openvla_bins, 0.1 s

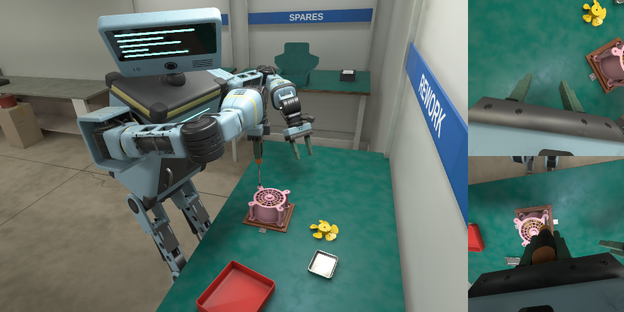R 89 -11 1086, 9 88 47, 27 -48 84, 30. L 290 -6 1262, 28 96 4, -89 27 -38, 55. Base. Camera 751, -6 -87 -49

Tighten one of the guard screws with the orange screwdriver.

127 128 128 131 168 149 0 128 128 128 128 128 128 128 128 128 128
